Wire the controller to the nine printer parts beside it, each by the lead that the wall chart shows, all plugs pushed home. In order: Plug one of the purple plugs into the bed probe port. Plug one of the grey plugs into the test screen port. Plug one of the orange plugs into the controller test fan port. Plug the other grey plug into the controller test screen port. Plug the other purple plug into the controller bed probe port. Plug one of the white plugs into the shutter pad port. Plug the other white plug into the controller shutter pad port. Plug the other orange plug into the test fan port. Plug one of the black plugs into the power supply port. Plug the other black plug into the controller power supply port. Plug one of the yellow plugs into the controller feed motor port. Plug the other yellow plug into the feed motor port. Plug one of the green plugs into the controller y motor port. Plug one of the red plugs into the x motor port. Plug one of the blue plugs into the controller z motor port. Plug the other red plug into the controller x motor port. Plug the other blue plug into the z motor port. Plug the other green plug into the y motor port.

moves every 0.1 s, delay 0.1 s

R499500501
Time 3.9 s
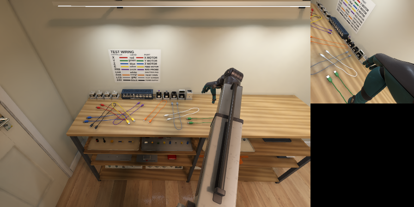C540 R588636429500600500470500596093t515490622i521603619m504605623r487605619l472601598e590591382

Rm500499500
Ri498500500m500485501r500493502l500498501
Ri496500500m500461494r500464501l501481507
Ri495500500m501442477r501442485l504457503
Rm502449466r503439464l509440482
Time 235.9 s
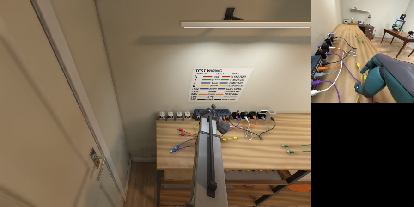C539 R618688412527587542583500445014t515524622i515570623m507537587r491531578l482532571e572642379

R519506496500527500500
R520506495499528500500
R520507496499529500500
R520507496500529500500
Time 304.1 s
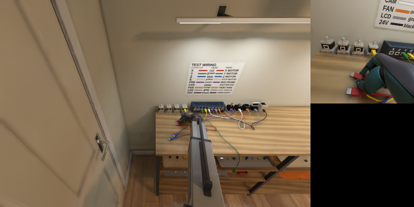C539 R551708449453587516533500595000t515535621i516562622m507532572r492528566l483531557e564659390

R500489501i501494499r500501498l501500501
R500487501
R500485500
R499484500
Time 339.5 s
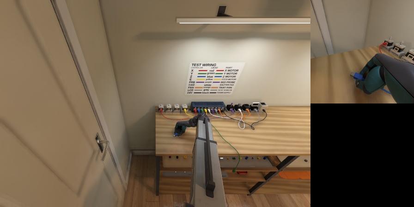C539 R541709416463586466433500574000t517535622i516563622m506536586r492531578l482532570e574660392

Rm500498496r500499496l502499496
Rt500507497i501491498m500498496r500499496l501499496
R500501500t500509497i502490498m500499496r500499496l501499496
Rt500511496i502488497m500499496r500499496l501499496
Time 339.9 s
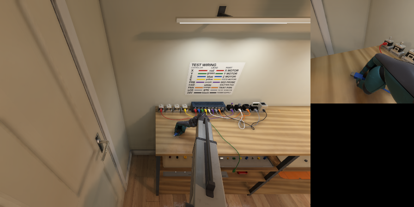C539 R541709416463586466433500574000t516536621i516562622m507533581r492530573l483531564e574660392

Rt500509497i502489498m500499496r500499496l501500497
R500499501t500511496i502487497m500499496r500499496l501500497
R500498501t500512495i502485496m500499496r500499496
R499496500t501510496i501489497m500499496r500499496l500501498
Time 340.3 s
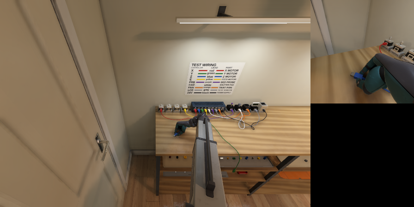C539 R541709416463586466433500574000t516536621i517562622m507532576r492529569l484530560e574660392

R499493500t501505498i500495499m500500496r500500496
R500489501t501504499i500497499
R500486501m500501498
R500484500t501507499i501493499r500501498
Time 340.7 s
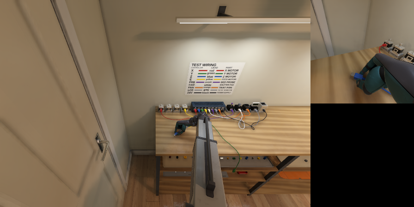C539 R541706416463587466433500574000t516535621i516563622m507532572r492528566l483531557e574657392

R499484500
R499487500
R500491501
R500496501t501509497i501493498m500500501l500500501
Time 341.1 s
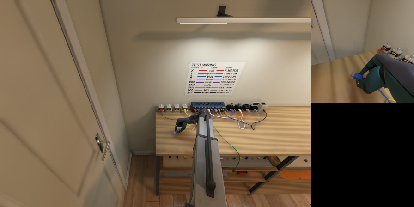C539 R541699416463587466433500574000t516535622i516562622m507532571r492529565l483531557e574651392

R500499501
hold
hold
R502500509500514500500
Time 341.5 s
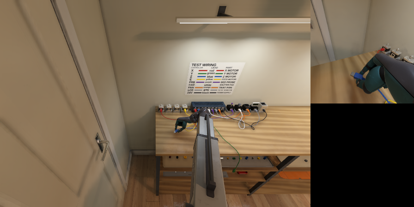C539 R541698416463586466433500574000t516536622i516562622m507533571r492529565l483531557e574651392

R504499517500527500500
R504498519500531500500i501491498
R503499518501530500500t501510497i501489498m500500499
R503499518501531500500t501512496i502487497r499500498
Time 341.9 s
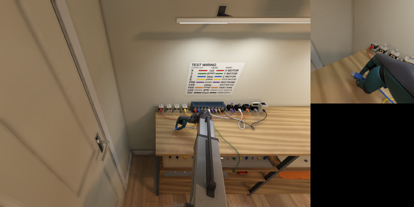C539 R542698423453586481463500593000t516536622i516562622m507533572r492529565l483531557e571650384

R503499519500532500500t501514495i502486496l501500500
R503498520500533500500t502516494i503484496m500500499
R503498520501533499500t502518493i503483495
R502499519501532499500
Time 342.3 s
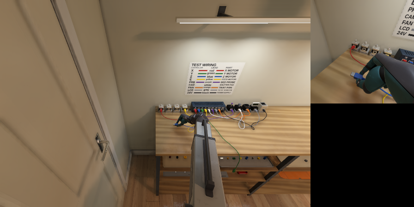C539 R543697431449586501503501600000t516536622i516562622m507533571r492529564l483531557e565650380

R502499519501531499500
R501499520500531499500
R501498520500532500500
R500498521501533500500
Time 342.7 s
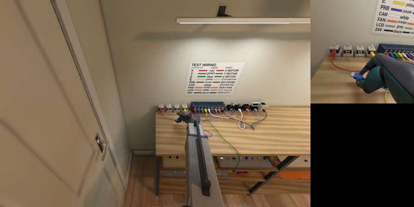C539 R545697440456587523547501588000t516536622i517562622m507533570r492529564l483531557e553649379

R500498522501533499500
R500498521500531499500
R501498521500531499500
R501498521501531499500
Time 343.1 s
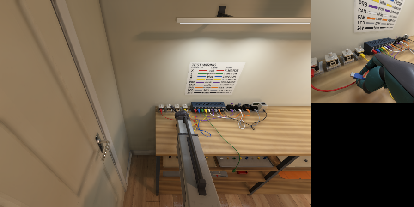C539 R546696449470587540582501557000t515536622i517562622m507533570r492529564l483531557e539649386

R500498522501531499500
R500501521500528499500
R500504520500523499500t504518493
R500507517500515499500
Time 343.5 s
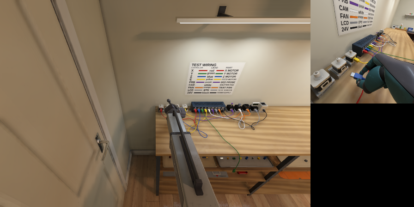C539 R547696457491586550599501517000t515536622i517562622m507533570r492529564l483531557e526649401

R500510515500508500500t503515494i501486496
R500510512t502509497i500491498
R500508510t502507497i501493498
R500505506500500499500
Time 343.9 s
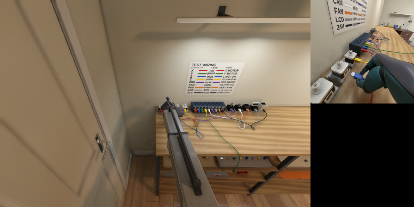C539 R547700464499586550600500502000t516536622i516562622m507533570r492529564l483531557e523653411

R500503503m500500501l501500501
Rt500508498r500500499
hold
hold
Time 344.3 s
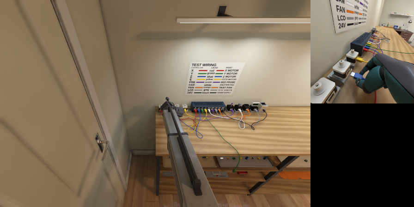C539 R547701465499586550600499502000t517536622i516562622m507533571r492529564l483531557e522654413

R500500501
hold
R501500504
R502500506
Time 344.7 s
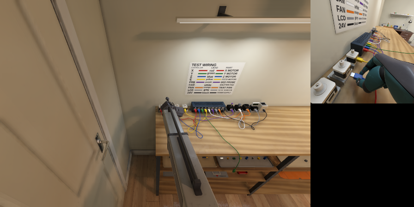C539 R547701466499586551600499502000t516537622i516561622m507533571r492529564l483531557e522654413

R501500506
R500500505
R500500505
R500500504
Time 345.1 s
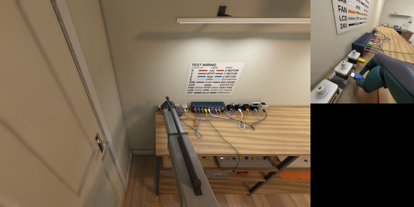C539 R548701468499586550600499502000t516537622i516561622m507533571r492529564l483531557e523654415

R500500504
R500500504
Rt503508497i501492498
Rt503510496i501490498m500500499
